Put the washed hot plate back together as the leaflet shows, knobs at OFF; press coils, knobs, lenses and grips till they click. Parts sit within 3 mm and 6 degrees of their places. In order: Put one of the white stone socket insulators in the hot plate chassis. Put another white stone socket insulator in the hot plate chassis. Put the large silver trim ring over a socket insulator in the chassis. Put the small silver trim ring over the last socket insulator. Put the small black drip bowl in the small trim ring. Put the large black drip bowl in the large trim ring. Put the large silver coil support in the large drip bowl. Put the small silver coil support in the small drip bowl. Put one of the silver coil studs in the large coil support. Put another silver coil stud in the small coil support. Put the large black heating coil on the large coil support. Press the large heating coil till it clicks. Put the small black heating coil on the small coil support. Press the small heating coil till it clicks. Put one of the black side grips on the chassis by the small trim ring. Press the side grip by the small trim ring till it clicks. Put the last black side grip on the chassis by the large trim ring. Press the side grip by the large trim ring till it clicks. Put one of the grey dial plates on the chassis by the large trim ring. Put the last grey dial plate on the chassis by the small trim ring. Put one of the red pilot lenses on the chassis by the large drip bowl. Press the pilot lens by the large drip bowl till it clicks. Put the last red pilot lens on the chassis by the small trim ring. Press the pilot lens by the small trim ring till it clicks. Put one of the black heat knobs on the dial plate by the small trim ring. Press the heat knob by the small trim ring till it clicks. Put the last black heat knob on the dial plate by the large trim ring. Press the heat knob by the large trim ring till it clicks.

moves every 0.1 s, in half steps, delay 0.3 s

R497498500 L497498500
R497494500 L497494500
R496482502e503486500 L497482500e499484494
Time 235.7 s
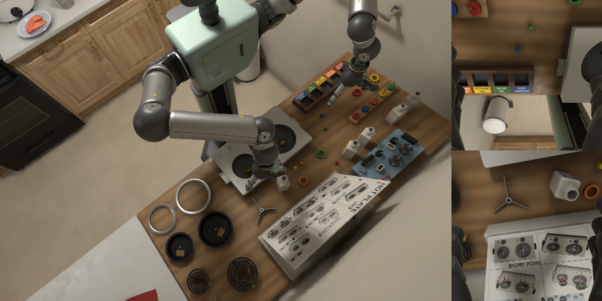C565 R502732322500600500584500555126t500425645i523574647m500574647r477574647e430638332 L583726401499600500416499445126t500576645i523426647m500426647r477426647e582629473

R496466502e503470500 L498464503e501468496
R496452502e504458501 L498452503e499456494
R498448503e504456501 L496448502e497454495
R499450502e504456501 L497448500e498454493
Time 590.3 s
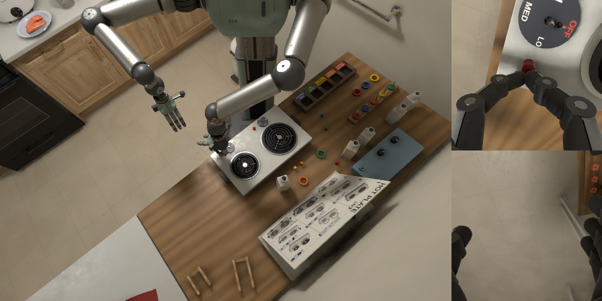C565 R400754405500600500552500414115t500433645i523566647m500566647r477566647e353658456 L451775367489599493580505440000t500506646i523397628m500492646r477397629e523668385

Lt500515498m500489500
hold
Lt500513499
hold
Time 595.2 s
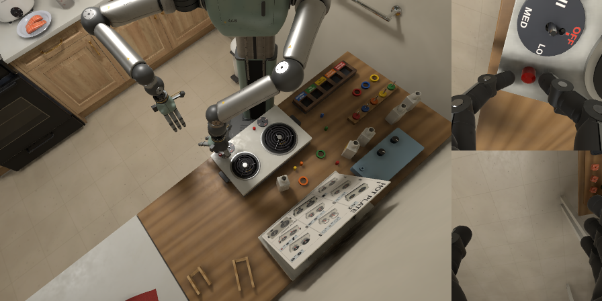C565 R399755405500600500552500414115t500433645i523566647m500566647r477566647e353658456 L451778368489599493579505439025t500522645i523399631m500479646r477397629e524669385

L626486498506476499500e609484479
L629488497506476499500e610484487
L625490499503476500500
L622490500503476500500
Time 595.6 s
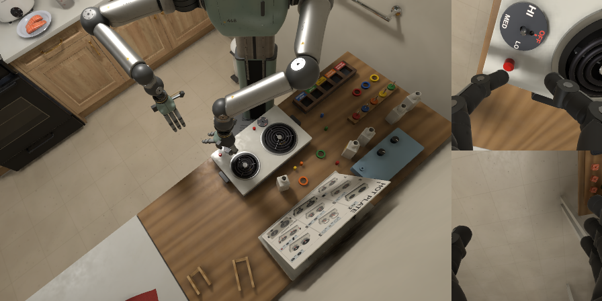C565 R399755405500600500552500414115t500433645i523566647m500566647r477566647e353658456 L466768367490599493586505449036t500528645i523397629m500474647r477397629e543663380

L625490499504474498500
L625488499504474498500e608484519
L628488499504476498500
L628488499504476498500
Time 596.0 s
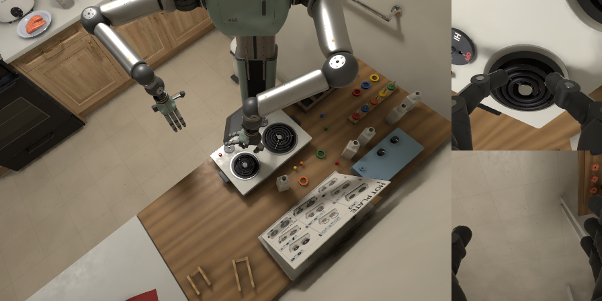C565 R399755405500600500552500414115t500433645i523566647m500566647r477566647e353657456 L492766366490599494594507466037t500528645i523397629m500474647r477397629e568661380

L626488498503476500500
L627490501503474500500e598490550
L625490499504474498500e587484551
L626490498504476498500
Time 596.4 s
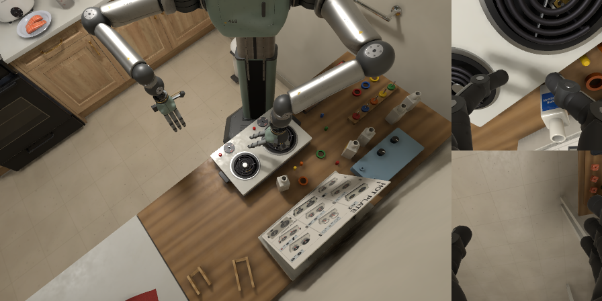C565 R399754405500600500552500414115t500433645i523566647m500566647r477566647e353658456 L516764365492600495598507481037t500528645i523397629m500474647r477397629e586658385

L622490500503476500500
L622488500503476500500
L625488499504476498500
L622490500502476497500e554492560
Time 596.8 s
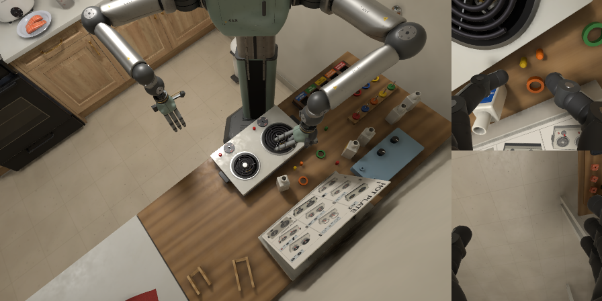C565 R400754405500600500552500414115t500433645i523566647m500566647r477566647e353658456 L546762365494600496600506503037t500528645i523397629m500474647r477397629e611656401

L624488498502474497500
L622488500501474498500
L624488501501474498500
L621488498502476497500
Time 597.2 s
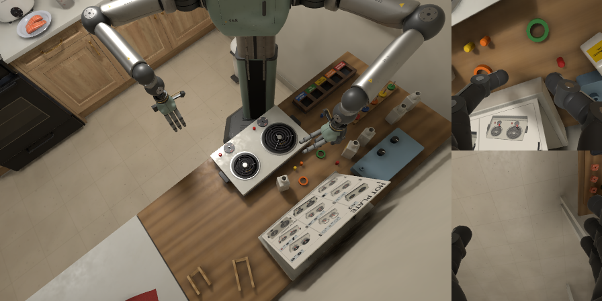C565 R400754405500600500552500414115t500433645i523566647m500566647r477566647e353658456 L570760364495600497598506519037t500528645i523397629m500474647r477397629e622655412

L621488498502476497500
L624488498501476498500
L622492500501474498500
L614502501502476497500
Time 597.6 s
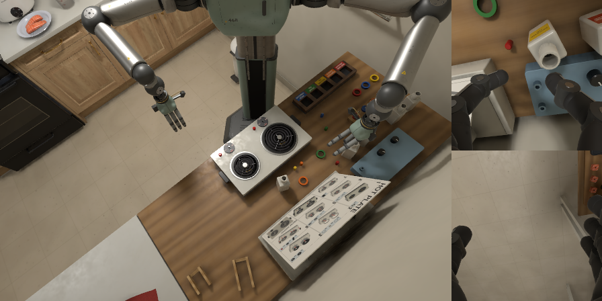C565 R400754405500600500552500414115t500433645i523566647m500566647r477566647e353658456 L597758363496600498593504537037t500528645i523397629m500474647r477397629e630656425

L591540501502476497500e494504488
L560578499501480498500e485514470
L528590499500488497500e483522466
L506578502e485524470
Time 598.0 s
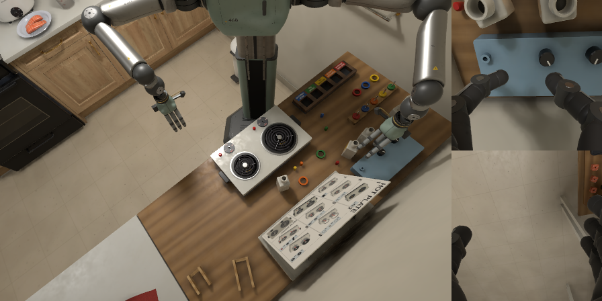C565 R400754405500600500552500414115t500433645i523566647m500566647r477566647e353658456 L626758362498600499583503555037t500528645i523397629m500474647r477397629e633657430

L498544503e490512480
L498512503
hold
hold
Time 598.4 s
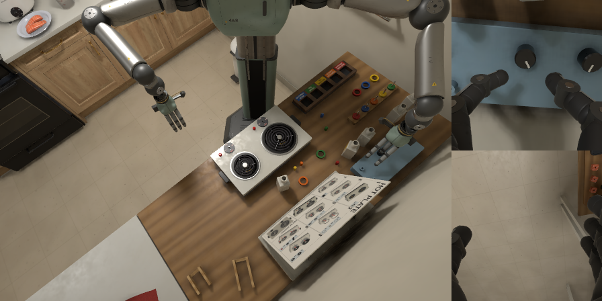C565 R400754405500600500552500414115t500433645i523566647m500566647r477566647e353658456 L631775362499600500579501561037t500528645i523397629m500474647r477397629e630661425

hold
L499500502
L497508500
L494524501500502500500
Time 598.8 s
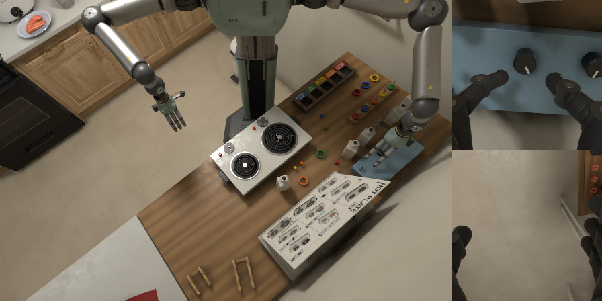C565 R400754405500600500552500414115t500433645i523566647m500566647r477566647e353658456 L631776362499600499579501561037t500528645i523397629m500474647r477397629e630661425

L493530499500504500500
L496528499
L497522500
L500518503497500500500
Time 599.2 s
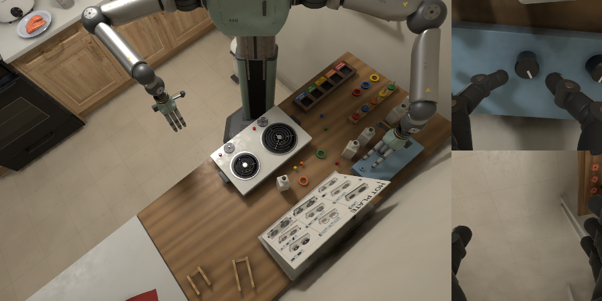C565 R400754405500600500552500414115t500433645i523566647m500566647r477566647e353658456 L631779362499600500580501561037t500528645i523397629m500474647r477397629e629662423

L500514503
hold
hold
hold
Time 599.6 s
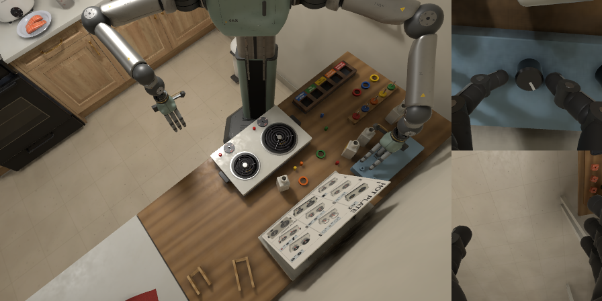C565 R400754405500600500552500414115t500433645i523566647m500566647r477566647e353658456 L630785361498600499580502560037t500528645i523397629m500474647r477397629e627665421

hold
hold
L495498503
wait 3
Lt500493500m500509500
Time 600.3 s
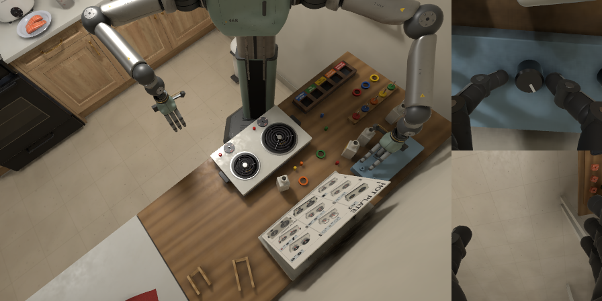C565 R400754405500600500552500414115t500433645i523566647m500566647r477566647e353658456 L630785362498600498580502560037t500528645i523397629m500474647r477397629e627665421

hold
Lm500508500
Lm500505500
Lt500495499m500507499
Lt500493498m500510498
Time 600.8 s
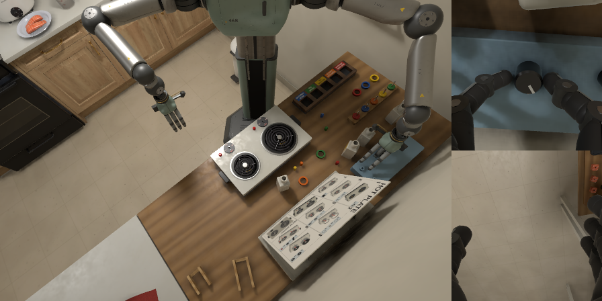C565 R400754405500600500552500414115t500433645i523566647m500566647r477566647e353658456 L630785362498600498580502560026t500524645i523397629m500480647r477397629e627665421

Lt500491497m500512497
Lt500490497m500513497
Lt500488496m500514495
Lt500488496
hold
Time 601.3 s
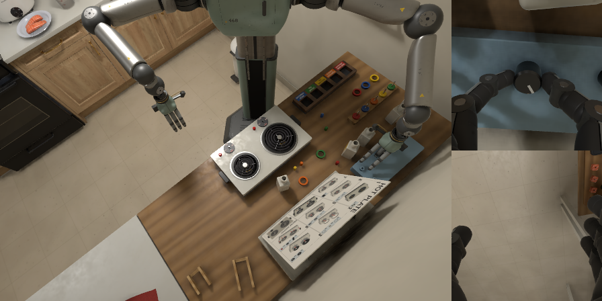C565 R400754405500600500552500414115t500433645i523566647m500566647r477566647e353658456 L630785361498600498580502560024t500523645i523397629m500481648r477397629e627665421

hold
L500476503
L499450502
L499416502
